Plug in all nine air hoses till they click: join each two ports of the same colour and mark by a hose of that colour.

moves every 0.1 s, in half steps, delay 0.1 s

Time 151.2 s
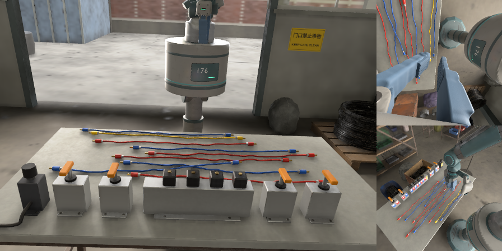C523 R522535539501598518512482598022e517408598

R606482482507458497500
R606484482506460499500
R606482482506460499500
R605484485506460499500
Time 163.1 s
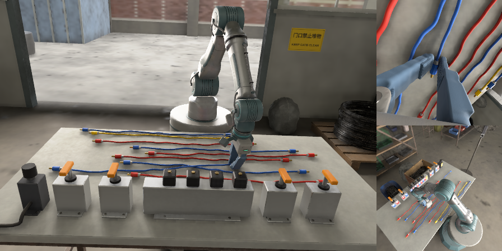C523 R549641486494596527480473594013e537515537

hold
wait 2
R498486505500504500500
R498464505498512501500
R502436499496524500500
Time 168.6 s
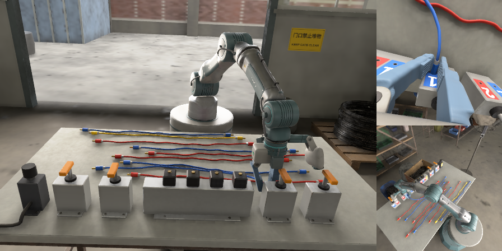C523 R568631433503600501600497500013e544536518

R499500489496500500500
R500500500498500501500
R499498503500500500500
R499500503500500500510
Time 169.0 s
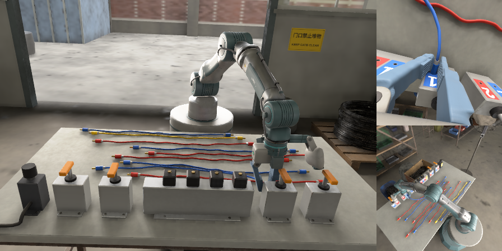C523 R568631433503600501600497500013e544535519

R498500501500500500503
R499496503
R499478507499504498500
R492460512499508498500
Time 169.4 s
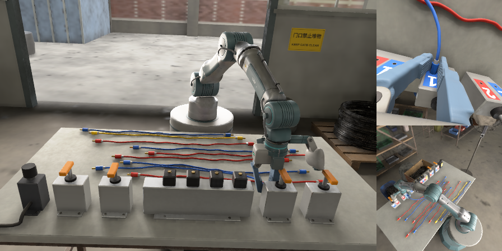C523 R568631433503600501600497500016e544534520

R468446521500518496500
R438446528500528496506
R409462531499532494500
R393484531499532494500
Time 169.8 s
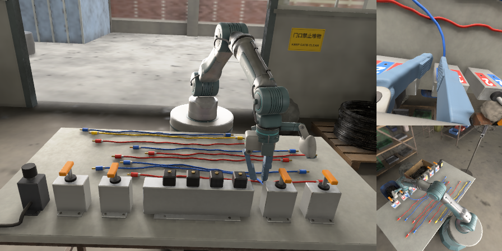C523 R558622437506600499598494483016e537525526

R384500531499532494500
R383502532498532496500
R384500531498532496500
R384500531498532496500
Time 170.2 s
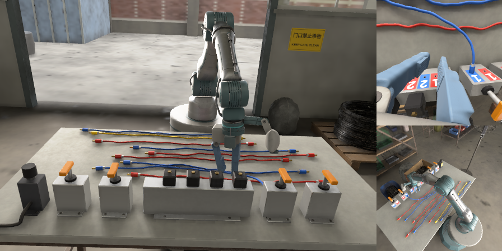C523 R535622443510599497592490462022e525518532

R384500531498532496500
R384500531497532497500
R386500530497532497500
R386500530497532497500
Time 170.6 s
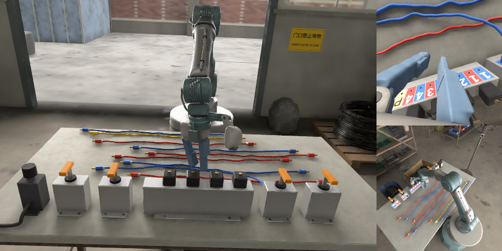C523 R511623448512599492581486443022e515514537

R386500530497530497500
R384500531497530497500
R386500530497532497500
R386500530495532498500
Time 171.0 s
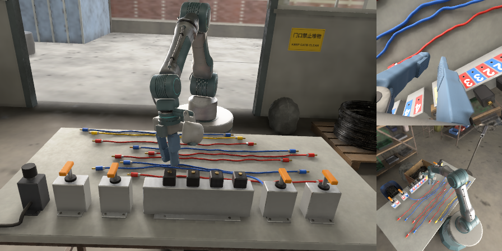C523 R488623454513598487566482427022e505512542

R387500532495532498500
R386500530496532500500
R386502530496532500500
R386504530496532500500
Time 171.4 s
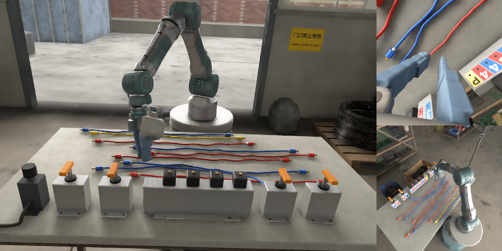C523 R465624460511598481548478415022e495513545

R387508532496532500500
R386514530496532500500
R391522530496530500500
R399528529496530500500
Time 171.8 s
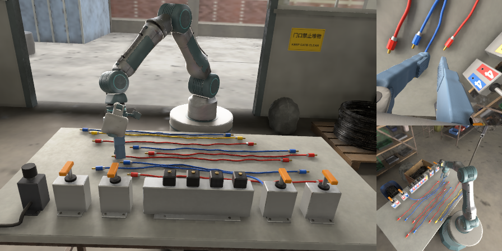C523 R442627465508597476527475407022e485516547

R421526525496524500500
R448520517496516502500
R476508509
hold
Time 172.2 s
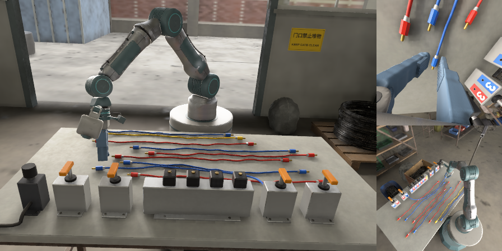C523 R429632469505596473516472405022e479519548

hold
hold
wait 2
R504496500
hold
